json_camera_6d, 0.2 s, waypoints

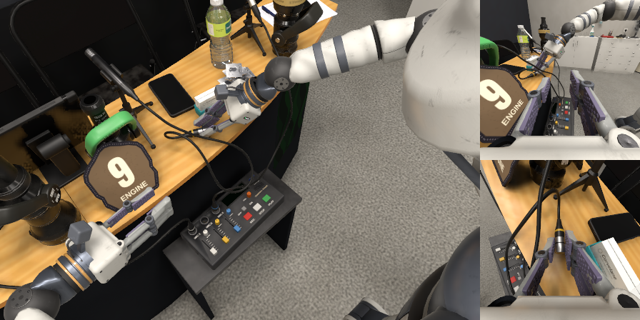R -82 -78 802, -72 41 56, -24 -90 36, 17. L -156 79 602, 62 -58 53, 78 48 -40, 36. Camera 925, -3 -57 -82
{"right": {"position": [-0.082, -0.078, 0.802], "rotation": [-0.656, -0.119, -0.745, -0.240, -0.903, 0.355], "gripper": 0.017}, "left": {"position": [-0.156, 0.079, 0.602], "rotation": [0.019, -0.662, -0.749, 0.783, 0.475, -0.401], "gripper": 0.036}}

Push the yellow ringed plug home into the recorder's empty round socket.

{"right": {"position": [-0.078, -0.094, 0.778], "rotation": [-0.657, -0.119, -0.745, -0.240, -0.903, 0.357], "gripper": 0.000}, "left": {"position": [-0.156, 0.079, 0.602], "rotation": [0.015, -0.663, -0.749, 0.786, 0.471, -0.401], "gripper": 0.036}}
